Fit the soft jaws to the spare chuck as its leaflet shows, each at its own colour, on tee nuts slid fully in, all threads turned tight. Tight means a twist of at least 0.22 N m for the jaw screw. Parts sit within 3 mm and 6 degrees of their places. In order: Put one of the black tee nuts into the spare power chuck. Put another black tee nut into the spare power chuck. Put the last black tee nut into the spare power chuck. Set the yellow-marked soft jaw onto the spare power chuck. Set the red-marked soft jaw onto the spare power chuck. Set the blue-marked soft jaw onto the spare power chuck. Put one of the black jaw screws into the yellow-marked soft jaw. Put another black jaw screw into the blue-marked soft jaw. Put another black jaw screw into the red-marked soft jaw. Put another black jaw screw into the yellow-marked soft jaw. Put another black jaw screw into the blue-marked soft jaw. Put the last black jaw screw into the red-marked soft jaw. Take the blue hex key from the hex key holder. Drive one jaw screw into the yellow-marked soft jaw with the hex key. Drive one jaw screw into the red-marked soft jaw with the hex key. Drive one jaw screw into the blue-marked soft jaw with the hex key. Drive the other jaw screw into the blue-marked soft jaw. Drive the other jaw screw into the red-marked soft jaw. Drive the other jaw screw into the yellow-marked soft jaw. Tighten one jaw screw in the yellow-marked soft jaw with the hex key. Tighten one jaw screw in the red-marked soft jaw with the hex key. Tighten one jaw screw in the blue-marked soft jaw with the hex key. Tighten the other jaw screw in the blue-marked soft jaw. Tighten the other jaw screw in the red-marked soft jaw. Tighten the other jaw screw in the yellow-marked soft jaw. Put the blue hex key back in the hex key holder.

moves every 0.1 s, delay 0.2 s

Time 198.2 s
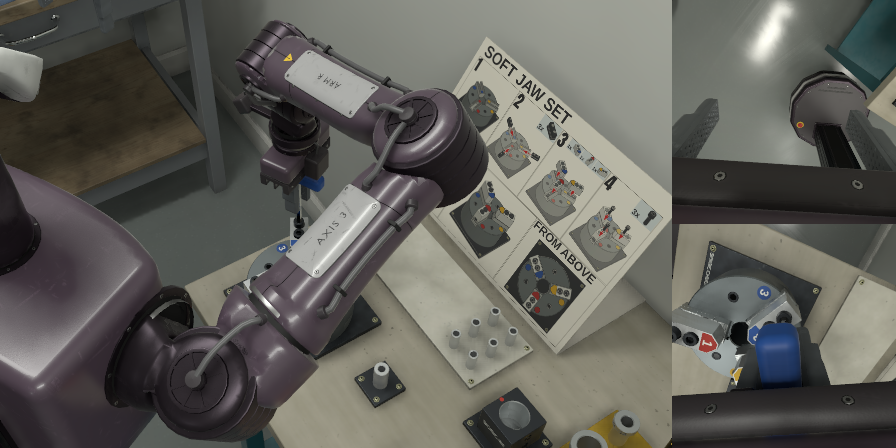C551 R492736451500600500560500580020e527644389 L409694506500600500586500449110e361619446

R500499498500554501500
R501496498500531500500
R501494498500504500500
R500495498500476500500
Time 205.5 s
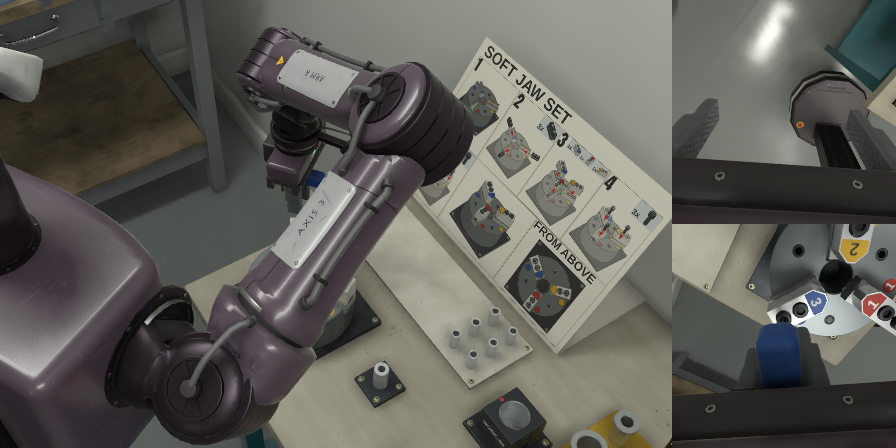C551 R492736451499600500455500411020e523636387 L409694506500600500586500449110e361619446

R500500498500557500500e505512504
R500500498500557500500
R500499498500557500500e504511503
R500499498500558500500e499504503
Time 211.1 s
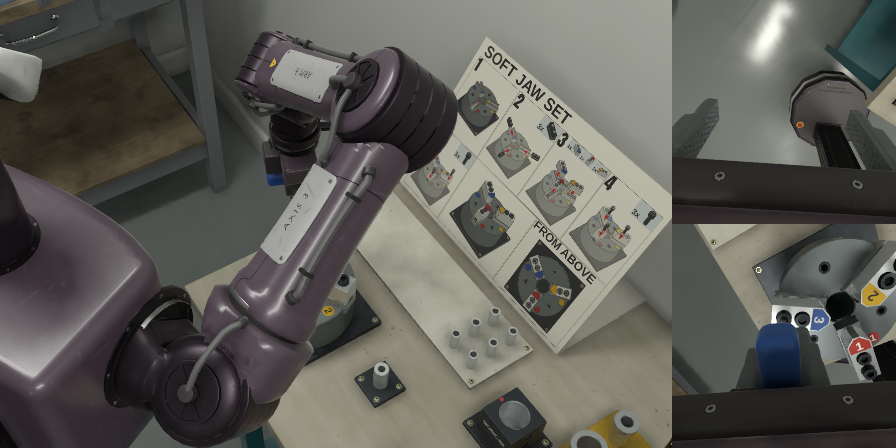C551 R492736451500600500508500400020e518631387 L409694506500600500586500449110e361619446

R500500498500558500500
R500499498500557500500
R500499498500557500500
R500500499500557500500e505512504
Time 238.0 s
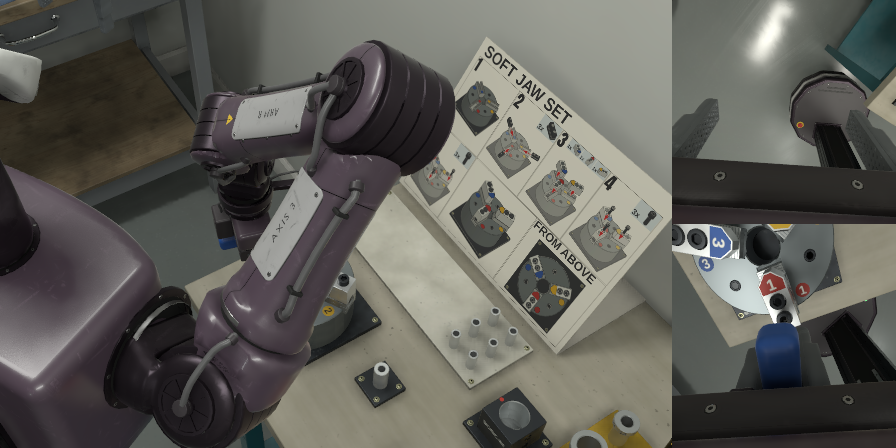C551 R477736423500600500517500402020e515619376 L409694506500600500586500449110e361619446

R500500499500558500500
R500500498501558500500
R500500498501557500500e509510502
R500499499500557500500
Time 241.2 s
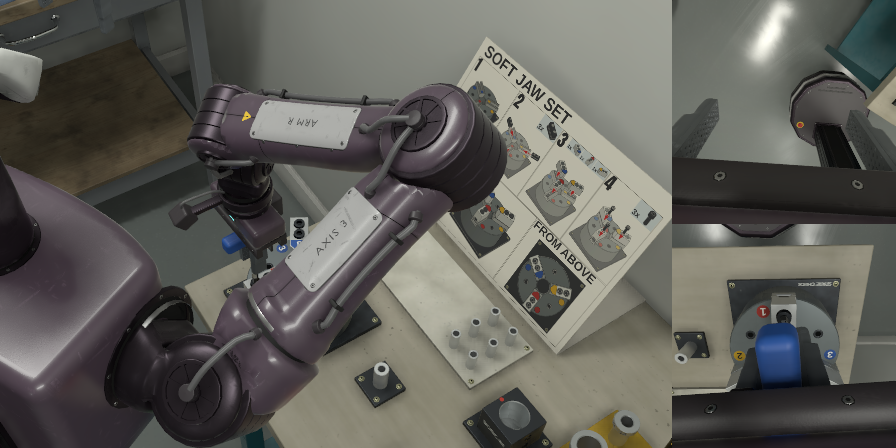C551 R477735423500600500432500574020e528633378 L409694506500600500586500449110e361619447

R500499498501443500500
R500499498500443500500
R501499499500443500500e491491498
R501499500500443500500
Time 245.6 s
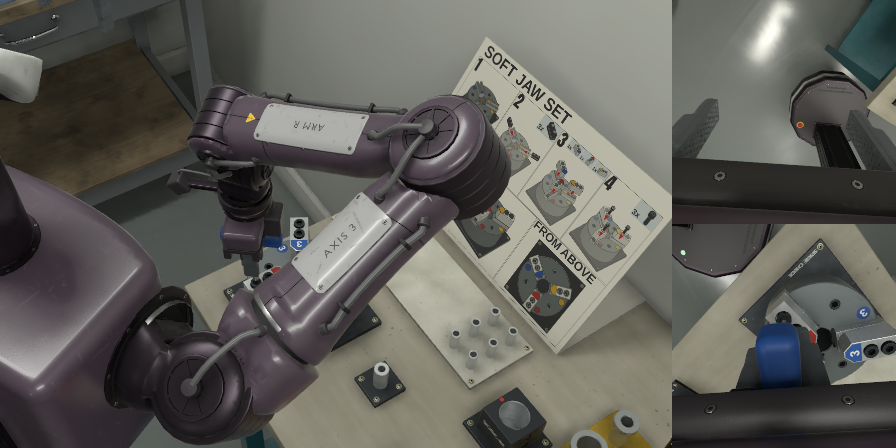C551 R477737423500600500523500597020e531638380 L409694506500600500586500449110e361619446

R500500499501558500500e506509501
R501499498500553501500
R501496498500531501500
R500493499500504500500
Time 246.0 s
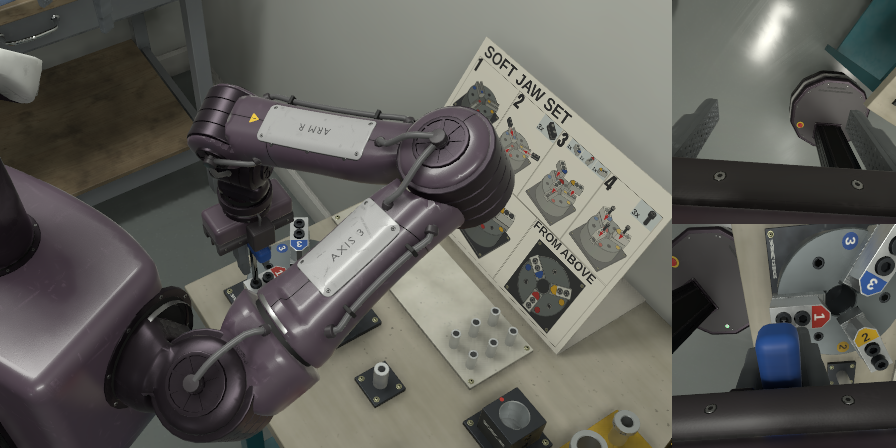C551 R477737423500600500589500545020e533642381 L409694506500600500586500449110e361619446

R500492499500475500500
R500493498500453500500e495488497
R502494498500444500500e495486495
R504494498500443500500e496488494
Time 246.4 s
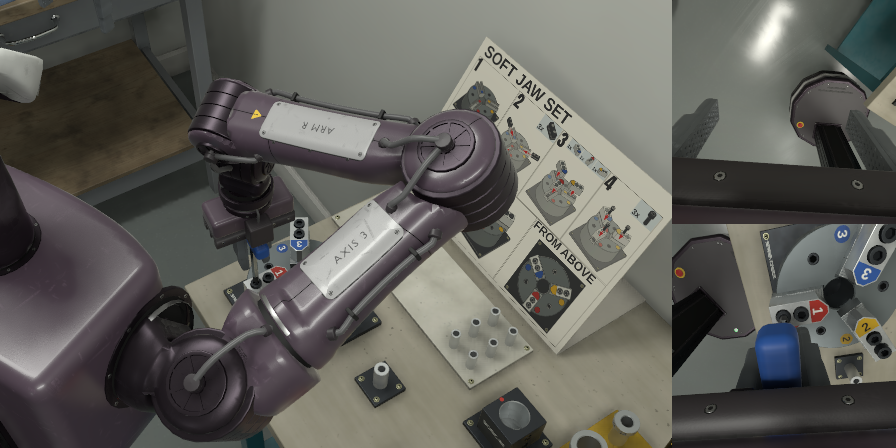C551 R477734423500600500584500554020e533642380 L409694506500600500586500449110e361619446

R509496499501443500500e499491492
R514498499501443500500e501492490
R519499499500443500500e502493488
R522499499500442500500e503494486
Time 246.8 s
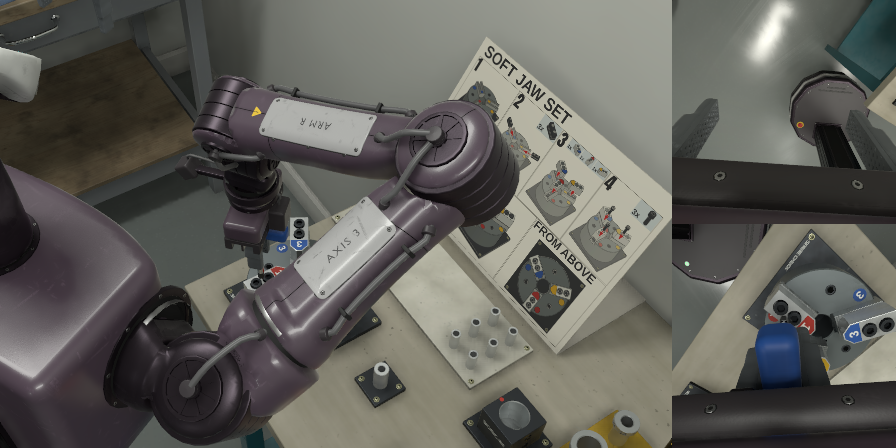C551 R480732423500600500512500599020e532636377 L409694506500600500586500449110e361619447

R525499499501442500500e504494484
R527499499501442500500e504494484
R529499499500443499500e502494486
R528499500500442499500e501494488
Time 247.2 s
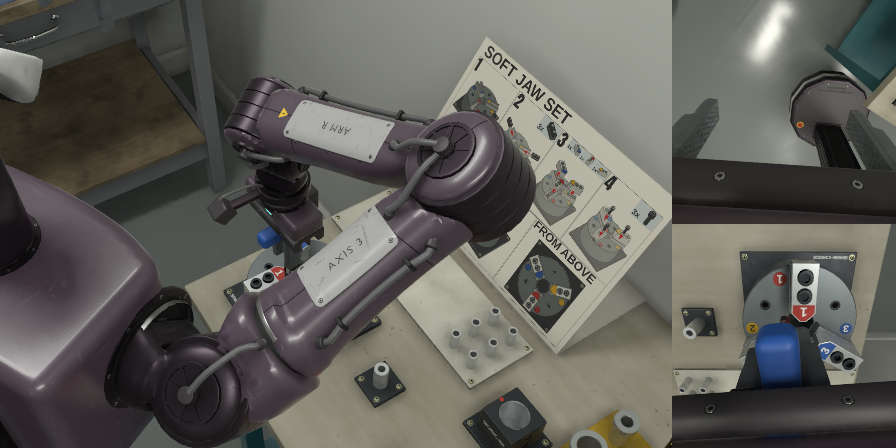C551 R490732423499600500431500572020e533633370 L409694506500600500586500449110e361619446

R526499500500442500500e500494489
R524500500500442500500e499493491
R520499500501442500500e497493494
R515499499501442500500e498495496
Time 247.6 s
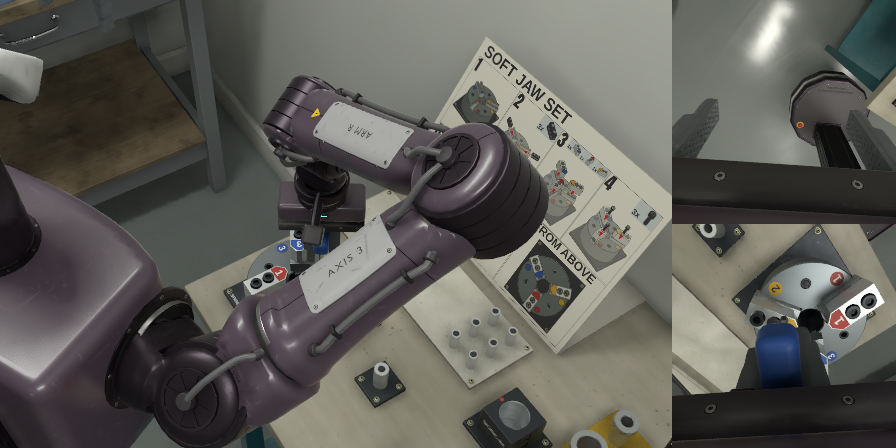C551 R503733424500600500400500492020e534631364 L409694506500600500586500449110e361619446

R509499499500442499500e508510499
R505499499500442499500e518526501
R503500499500442500500e514521502
R502501499500443500500
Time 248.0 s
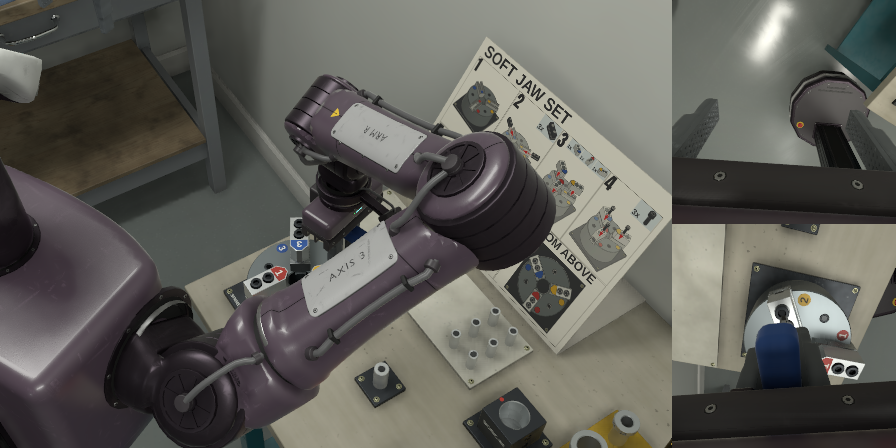C551 R508732424500600500444501417020e535630361 L409694506500600500586500449110e361619447

R500501499500442500500
R498501499500446500500
R499500499500467500500
R500499498500489500500
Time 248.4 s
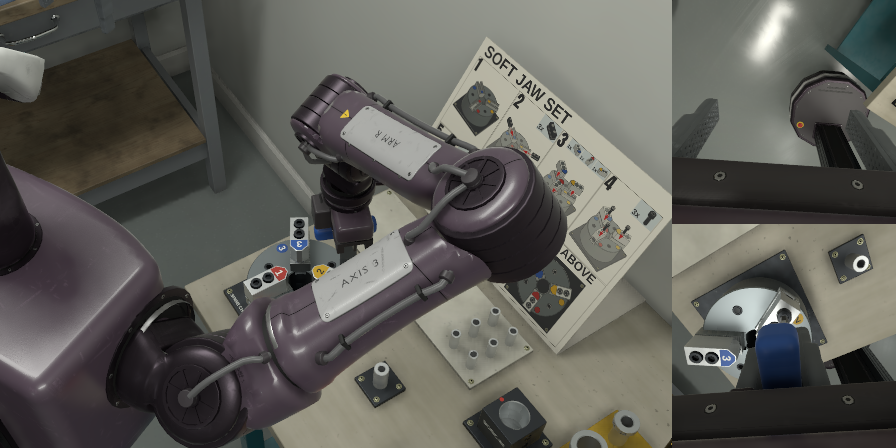C551 R509733424500600500528500404020e538634361 L410694506500600500586500449110e361619447

hold
hold
R500501499
R500502499
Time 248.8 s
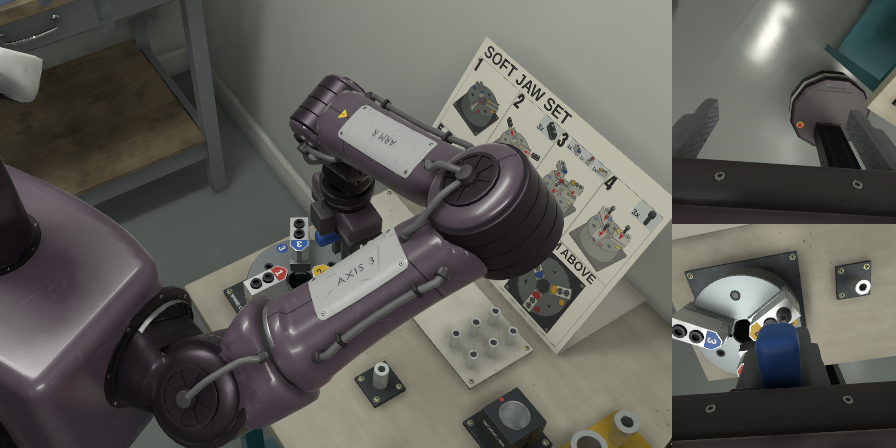C551 R509733424500600500546500411020e538634361 L409694506500600500586500449110e361619447

R499504499
R499505499
R500503498
Re497498503
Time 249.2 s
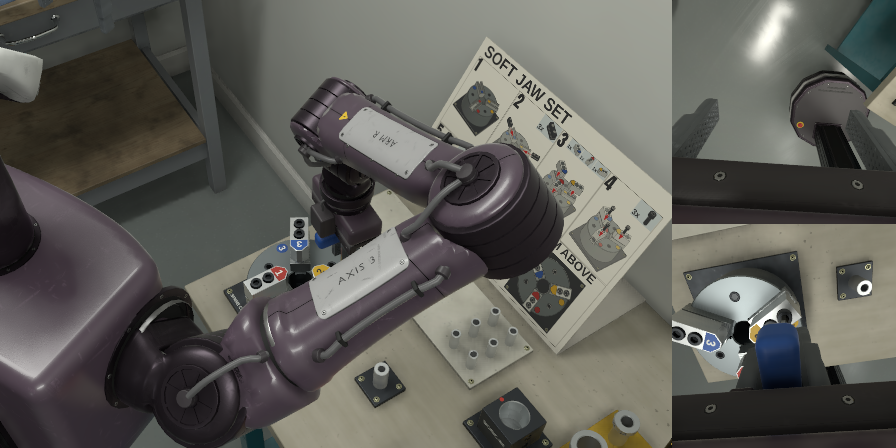C551 R509735424500600500546500411020e538634361 L409694506500600500586500449110e361619447

hold
hold
R500499499500524500500
R500499499500549500500
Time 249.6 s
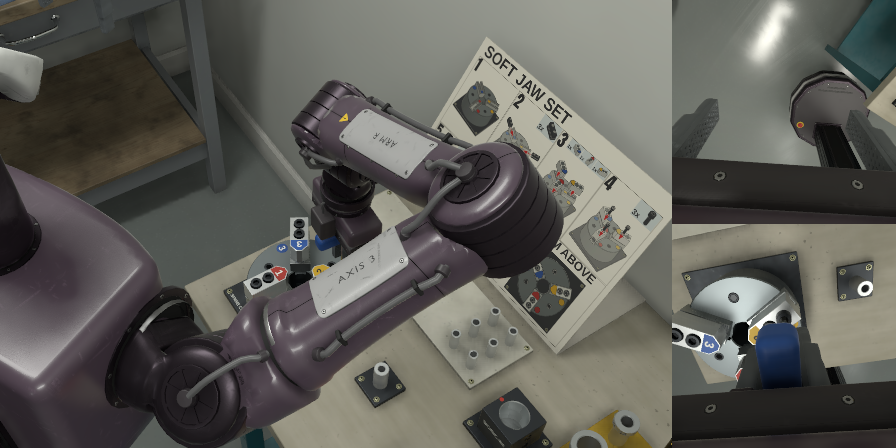C551 R509735424500600500546500411020e538634362 L409694506500600500586500449110e361619447

R500500499500556500500e503507503
R500500499500557500500
R499500499500557500500
R499500499500557500500
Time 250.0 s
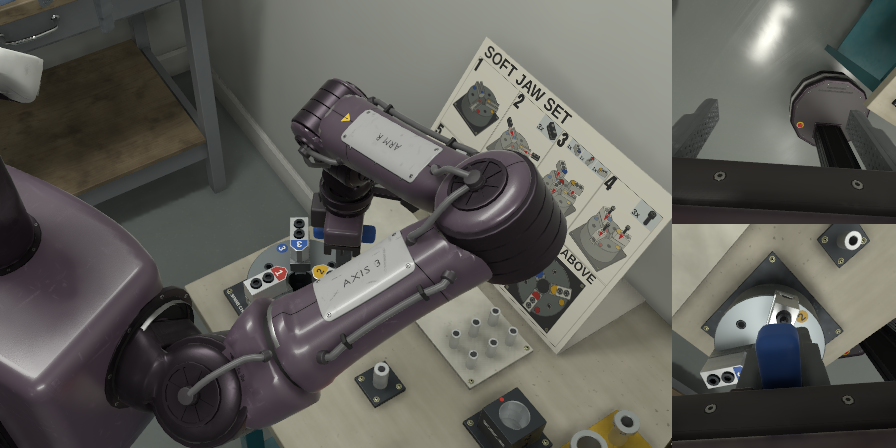C551 R509735424500600500478500402020e539637362 L409694506500600500586500449110e361619447

R499500499501558500500e503508502
R499500499501558500500
R499499499500557500500
R500499499500557500500e503508503
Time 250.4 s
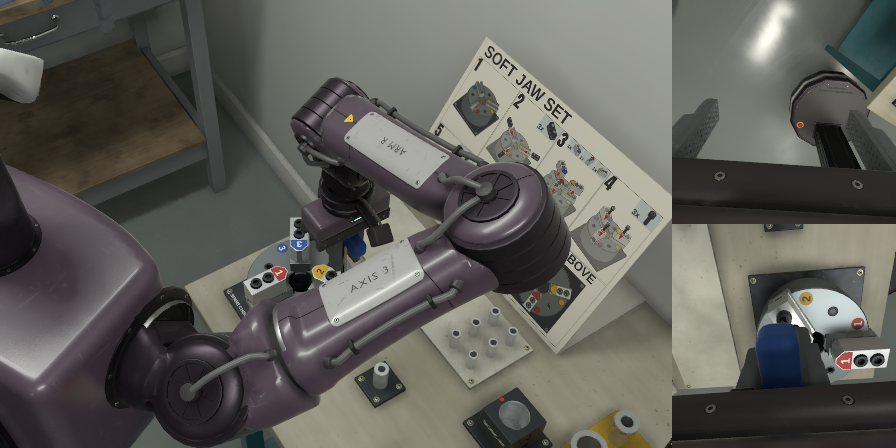C551 R509736424500600500410500456020e541640362 L409694506500600500586500449110e361619447

R500500499500558500500
R499499499501558500500e502506502
R499499499501557500500e498497501
R499500499500557500500
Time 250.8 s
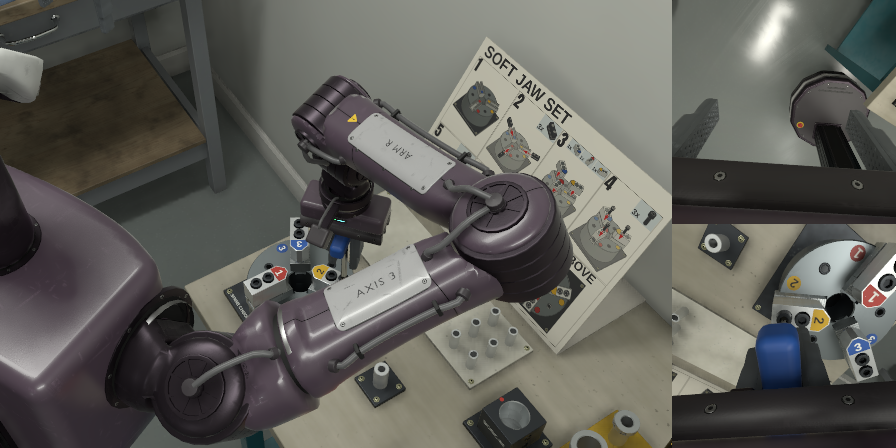C551 R509736424500600500409500541020e543644362 L409694506500600500586500449110e361619446

R499500499500557500500e500503503
R499499499500557500500e499498502
R499499499500558500500e498496502
R500500499500558500500
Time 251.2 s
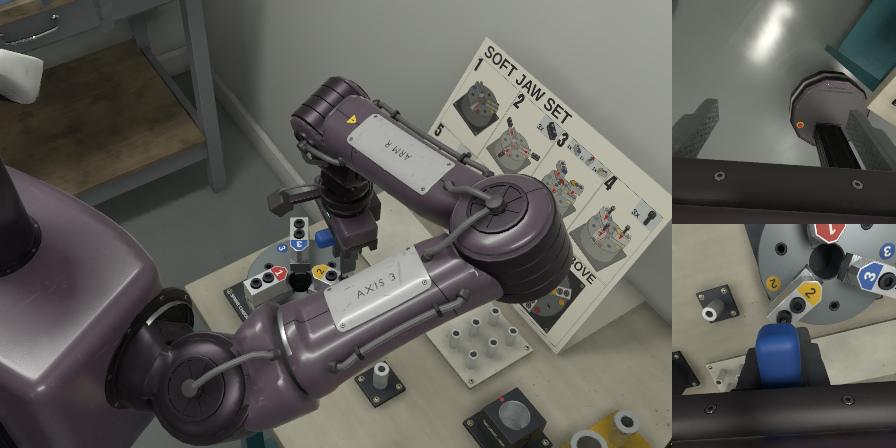C551 R509736424500600500474500596020e543644362 L409694506500600500586500449110e361619446

R500499499501557500500e502506501
R500499499501557500500e499498501
R499499499500557500500e498497502
R499499499500558500500
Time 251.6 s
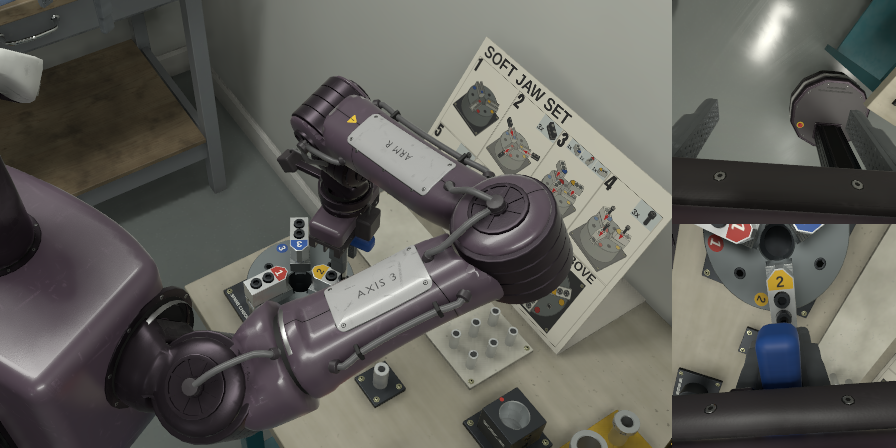C551 R509736424500600500558500581020e543645362 L409694506500600500586500449110e361619446

R500499499500558501500e500502502
R500499499500553501500e498495501
R500496499501531500500
R499494499501505500500
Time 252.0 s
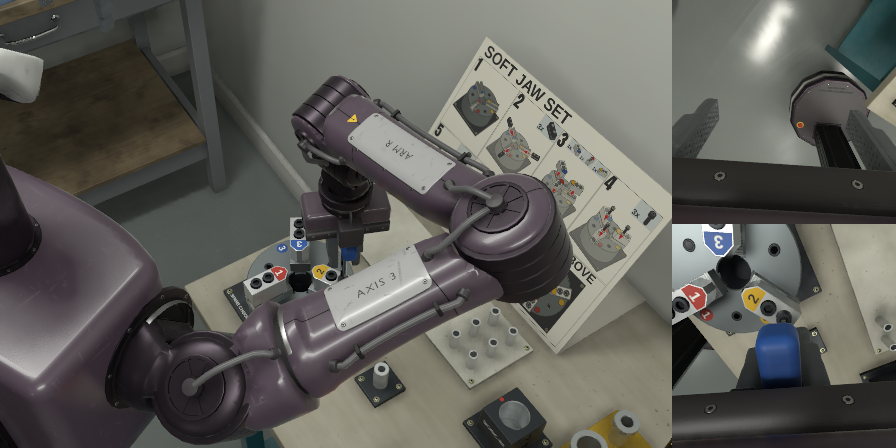C551 R509736424500600500600500507020e543644362 L409694506500600500586500449110e361619446

R499495499500476500500e496494502
R500498499500453500500e495491502
R500499499500445500500
R500499498500443500500
